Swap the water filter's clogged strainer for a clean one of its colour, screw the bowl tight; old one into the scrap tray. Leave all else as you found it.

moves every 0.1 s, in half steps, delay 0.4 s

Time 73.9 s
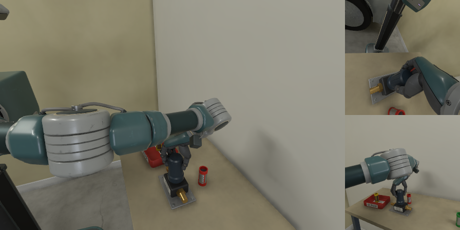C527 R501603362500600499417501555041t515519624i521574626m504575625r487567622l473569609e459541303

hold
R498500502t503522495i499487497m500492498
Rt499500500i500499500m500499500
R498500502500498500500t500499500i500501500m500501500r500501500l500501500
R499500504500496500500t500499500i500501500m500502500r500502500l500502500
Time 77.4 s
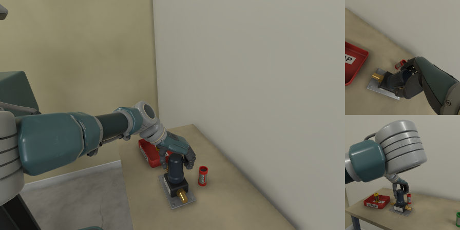C527 R501603363500600499591500542056t515511624i521582626m504582625r487582622l473584609e445529281

hold
R496500501500498500500
hold
hold
hold
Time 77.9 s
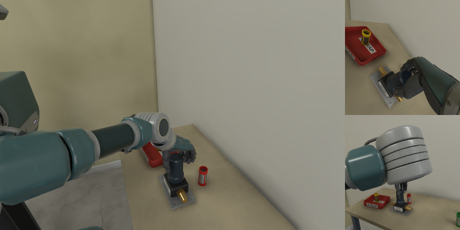C527 R501603363501600501567499575056t515511624i521582626m504582625r487582622l473584609e442532277

hold
hold
R496500499
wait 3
Rt500504500i500496500m500495500r500495500l500496500
R498498502498502500500t500505500
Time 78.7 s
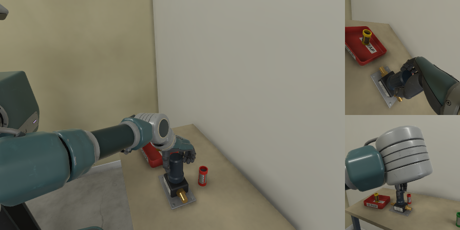C527 R501603362500600500566499575056t515511624i521582626m504582625r487582622l473584609e442532277

Rt500505500i500495500m500495500r500494500l500496500
R497498504500504500500t500504500i500495500m500495500r500494500l500496500
R497500504500508500500t500504500i500494500m500495500r500494499l500496500
R498500502500516500500t500501500i500498500m500499500l500495500
R498500502500538500500t502517497i500492498m500497498l500495500e504506503
R498500502500560500500t504533491i499484496m500492497
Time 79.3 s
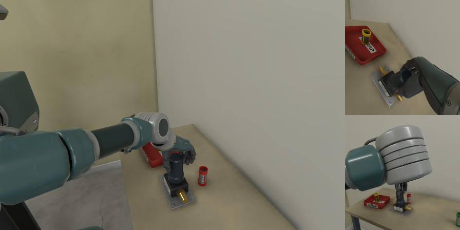C527 R501603363500600500568500574046t515516625i521577626m504577626r487575622l473579609e443531277

R498500502498582500500t505542485i499478494m500488496e520516519
R499498504498598500500
R501498504500610498500t505540485i499475493m501486496r500497500l500498500
R502498502500612498500
R504498503498614498500
